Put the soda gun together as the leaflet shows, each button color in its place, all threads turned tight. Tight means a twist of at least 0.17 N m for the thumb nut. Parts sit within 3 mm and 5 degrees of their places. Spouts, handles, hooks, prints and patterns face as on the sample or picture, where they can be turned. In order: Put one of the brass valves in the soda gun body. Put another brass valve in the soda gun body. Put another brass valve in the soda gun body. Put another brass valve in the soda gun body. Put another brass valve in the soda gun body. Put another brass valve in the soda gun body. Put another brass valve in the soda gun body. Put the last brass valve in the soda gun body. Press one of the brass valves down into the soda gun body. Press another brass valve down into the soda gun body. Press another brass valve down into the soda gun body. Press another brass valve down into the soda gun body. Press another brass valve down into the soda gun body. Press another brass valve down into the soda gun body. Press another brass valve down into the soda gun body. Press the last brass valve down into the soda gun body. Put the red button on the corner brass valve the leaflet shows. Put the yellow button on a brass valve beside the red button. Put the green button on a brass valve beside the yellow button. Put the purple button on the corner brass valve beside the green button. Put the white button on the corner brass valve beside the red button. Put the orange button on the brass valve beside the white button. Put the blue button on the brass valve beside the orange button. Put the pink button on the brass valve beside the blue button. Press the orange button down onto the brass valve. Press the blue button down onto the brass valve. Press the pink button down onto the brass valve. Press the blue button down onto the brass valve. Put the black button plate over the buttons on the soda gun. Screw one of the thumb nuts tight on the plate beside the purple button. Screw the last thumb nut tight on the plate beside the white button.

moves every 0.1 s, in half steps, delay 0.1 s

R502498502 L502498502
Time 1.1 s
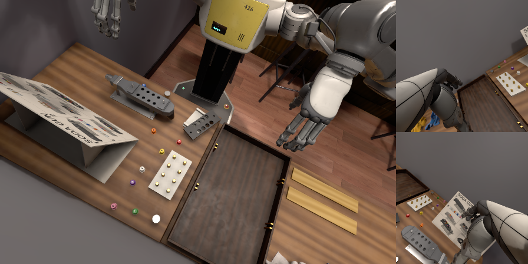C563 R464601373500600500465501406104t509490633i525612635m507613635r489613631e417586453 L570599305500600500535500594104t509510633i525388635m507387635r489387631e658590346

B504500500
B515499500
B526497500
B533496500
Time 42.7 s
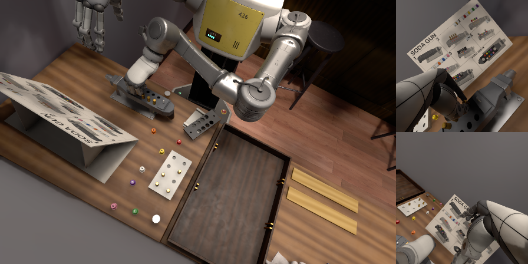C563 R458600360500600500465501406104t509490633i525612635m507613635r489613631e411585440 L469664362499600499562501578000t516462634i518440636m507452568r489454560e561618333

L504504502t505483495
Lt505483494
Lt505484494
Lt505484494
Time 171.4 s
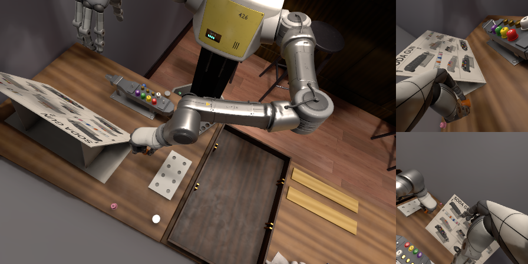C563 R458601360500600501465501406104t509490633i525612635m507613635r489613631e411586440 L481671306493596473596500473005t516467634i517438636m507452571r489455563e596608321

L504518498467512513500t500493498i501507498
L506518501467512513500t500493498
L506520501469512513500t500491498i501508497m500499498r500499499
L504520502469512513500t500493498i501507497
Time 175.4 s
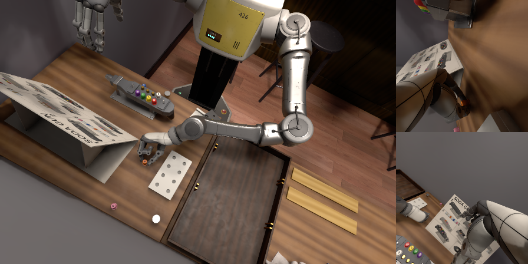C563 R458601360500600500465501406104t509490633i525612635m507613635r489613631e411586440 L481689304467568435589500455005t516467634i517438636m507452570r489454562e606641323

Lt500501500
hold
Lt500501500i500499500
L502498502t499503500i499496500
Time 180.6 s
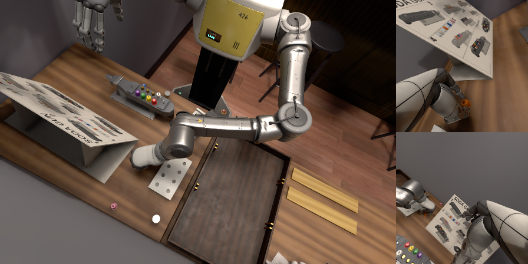C563 R458601360500600500465501406104t509490633i525612635m507613635r489613631e411586440 L481688302500600500599500517008t516468634i517435636m507453580r489456571e593626322

Lt500499500e496496502
Lt501489497i502513495m500500499r500500499
Lt502476491i504524489m500500496r500500497
L504496502t504466485i506531483
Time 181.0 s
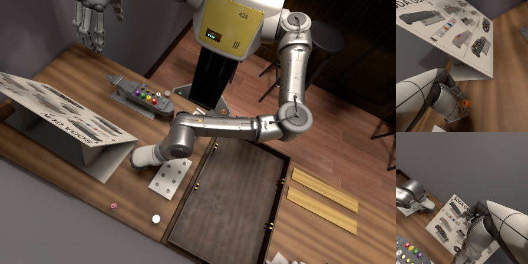C563 R458601360500600500465501406104t509490633i525612635m507613635r489613631e411585440 L481688302500600500599500517005t516467634i518439636m507453580r489456570e592625322

L502476502t504467486m500500497r500500497
L503452508500498500500t504468486i503532483m500500497r500500497
L504426526500492500500t504468486m500500497r500500497
L504412547500488500500t504468486m500500497r500500497
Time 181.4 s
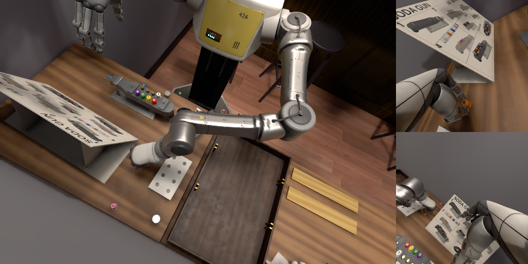C563 R457601360500600501465501406104t509490633i525612635m507613635r489613631e411586440 L481682303500600500598500518003t516465634i518439635m507453575r489456566e593622321

L505418571500488500500t504468486m500500497r500499497e508452499
L506432589500488500500t504468486m500500497r500499497e502456500
L507440597500486500500t504468486m500500497r500499497
L507444601502486500500t504468486m500500497
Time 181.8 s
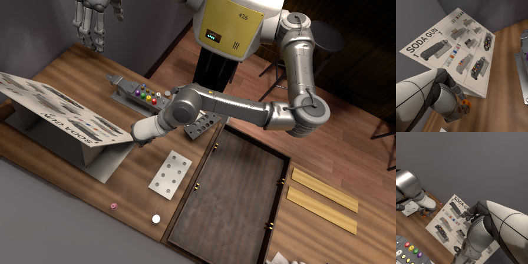C563 R458601360500600500465501406104t509490633i525612635m507613635r489613631e411586439 L482664321499600499596501529003t516465634i518439635m507453571r489455562e596611321

L506446603502488498500t504468486m500499497r499499498
L506452605502488498500t504468486r499498499
L506462609500488498500t504468486
L506472611500488500500t504468486
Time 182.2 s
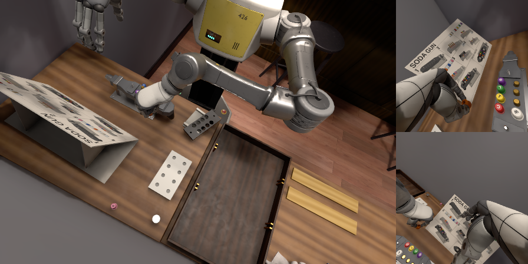C563 R458600360500600501465501406104t509490633i525612635m507613635r489613631e411586439 L483655340500600500593500537003t516465634i518439635m507452568r489454560e593606322

L508486611502486500500t505468486e451482513
L506502605502488500500t505468486
L505522575500492498500t505468486
L504534541500496498500t505468486
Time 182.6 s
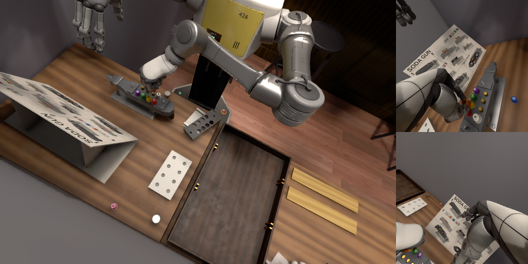C563 R457601360500600500465501406104t509490633i525612635m507613635r489613631e411586439 L483655363499600499589501546003t516465634i518439635m507452568r488453560e581604325

L503524514t505468486
L504508504t505468486
Lt505468486
Lt505468486
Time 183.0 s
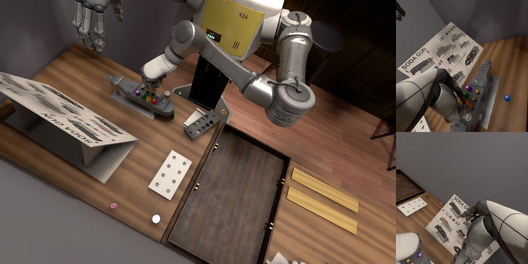C563 R458601360500600501465501406104t509490633i525612635m507613635r489613631e411586439 L484658365500600500589500546003t516465634i518439635m507452568r488453560e580606325

L502500500500500502500t505468486
L504510496497500508500t505468486
L507520495495500512500t505468486
L504522496495500510500t505468486
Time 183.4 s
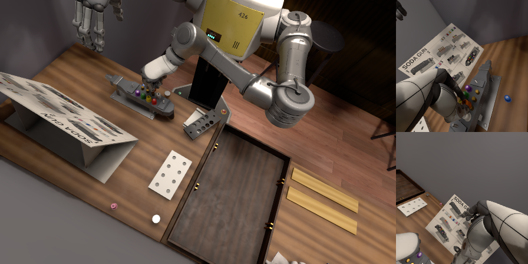C563 R457601360500600500465501406104t509490633i525612635m507613635r489613631e411586439 L484659365497600499589504546003t516465634i518439635m507452568r488453560e581607324

L504518500t505468486
L502512504t505468486
L502506502t505468486
L500502500
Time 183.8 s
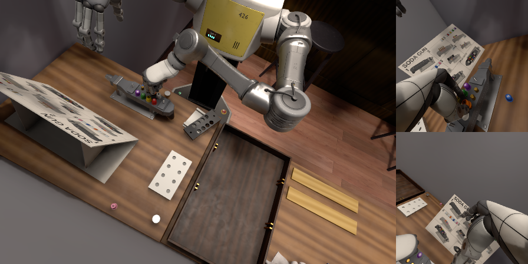C563 R457601360500600500465501406104t509490633i525612635m507613635r489613631e411586439 L483663364494600497588507546003t516465634i518439635m507452568r488453560e582612324

L498500498
L500502500
L504504502
L504510502
